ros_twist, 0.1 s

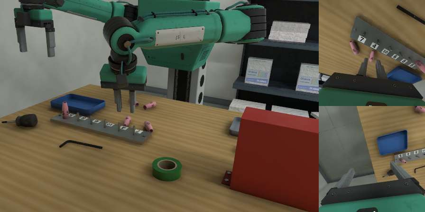R 690 -187 975, 0 0 -100, 0 100 0, 110. L 688 140 859, -28 -11 -95, 38 -92 0, 25. Camera 1299 543 1137, -84 -41 -35, -46 89 5

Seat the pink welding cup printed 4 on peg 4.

right_twist: {linear: {x: 0.000, y: 0.000, z: 0.000}, angular: {x: 0.00, y: 0.00, z: 0.00}}
right_gripper: {position: 0.110}
left_twist: {linear: {x: -0.002, y: -0.005, z: -0.094}, angular: {x: 0.00, y: 0.00, z: 0.00}}
left_gripper: {position: 0.025}
